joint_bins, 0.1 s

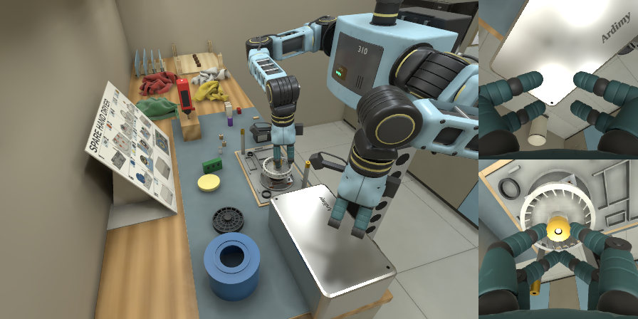R joints 84 -2 -90 84 -90 88 18, 374 113 958, -9 3 -100, -38 -92 1, 20, tips 18 -18 130, 19 18 131, -19 7 127, -19 -4 126. L joints 120 91 -110 115 -86 99 -114, 382 414 1044, 0 -1 -100, -74 -67 0, 28, tips 19 22 110, 19 -22 109, -19 -22 109, -19 22 109. Torso joints 722. Base. Camera 655 659 1440, -20 -76 -62, -96 28 -3

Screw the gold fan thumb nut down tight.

128 129 128 129 125 125 171 10 128 128 128 128 128 128 128 128 128 128 128 128 128 128 128 128 128 128 128 64 128 128 128 128 128 128 128 128 128 128 128 128 128 128 128 128
